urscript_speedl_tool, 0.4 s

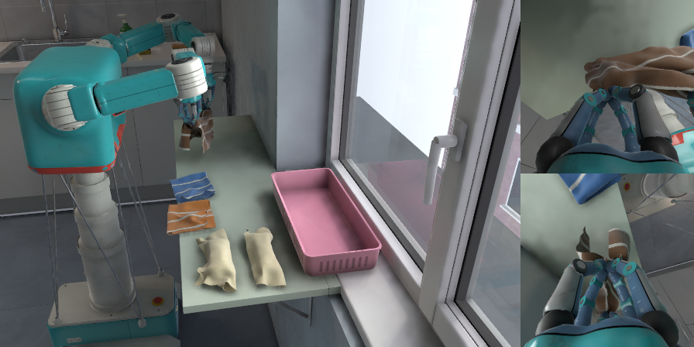R -241 596 1514, 2 100 6, -52 -4 86, 8, tips 0 -10 123, 7 0 122, 0 11 123, -7 0 123. L -208 596 1657, -2 100 -8, 52 -5 -85, 4, tips 0 11 121, 1 0 123, 0 -7 122, -11 0 121. Base. Camera 768, 0 47 88, 100 1 0

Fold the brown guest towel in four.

speedl(in_tool([0.006, -0.033, -0.002, -0.03, 0.02, -0.53]), a=5) # right
rq_move(255) # right
set_thumb([0.000, 0.000, 0.000]) # right
set_index([0.000, 0.000, 0.000]) # right
set_middle([0.000, 0.000, 0.000]) # right
set_ring([0.000, 0.000, 0.000]) # right
speedl(in_tool([-0.061, -0.030, 0.003, -0.01, 0.01, -0.49]), a=5) # left
rq_move(255) # left
set_thumb([0.000, 0.000, 0.000]) # left
set_index([0.000, 0.000, 0.000]) # left
set_middle([0.000, 0.000, 0.000]) # left
set_ring([0.000, 0.000, 0.000]) # left
set_base([0.000, 0.000, 0.000])
